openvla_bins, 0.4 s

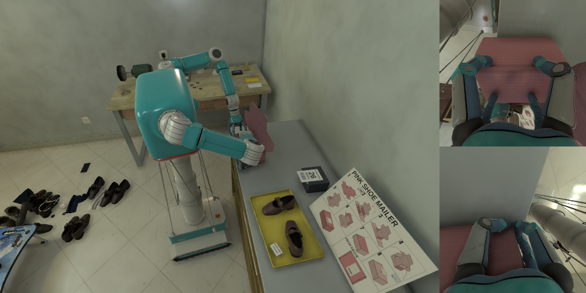R 132 125 1347, -2 83 55, -91 -25 33, 7, tips 0 -14 121, 5 0 122, 0 6 123, -12 0 120. L 118 -85 1442, 19 91 36, 45 -41 79, 87, tips 0 50 123, 50 0 123, 0 -51 123, -50 0 123. Base. Camera 1842, -6 -74 -67

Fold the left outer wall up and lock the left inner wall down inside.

128 128 128 128 128 128 0 128 128 128 128 128 128 128 128 128 128 128 128 134 143 140 170 114 139 42 128 102 122 93 128 117 128 165 116 163 128 117 128 128 128
